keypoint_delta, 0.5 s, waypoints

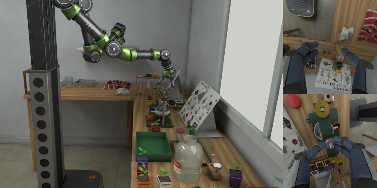R 166 419 1614, -22 98 2, -97 -22 8, 19, tips 0 -18 144, 12 17 146, -12 18 146. L -175 256 2161, 0 100 0, -4 0 100, 60, tips 0 39 145, 12 -38 147, -12 -38 146. Base. Camera 1451, 1 27 96, 100 -3 0

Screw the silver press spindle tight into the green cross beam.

R477500473508497528571504567t500522490i500483493m500483494 L499500500501500505501500496t500500500i500500500m500499500 B500500500
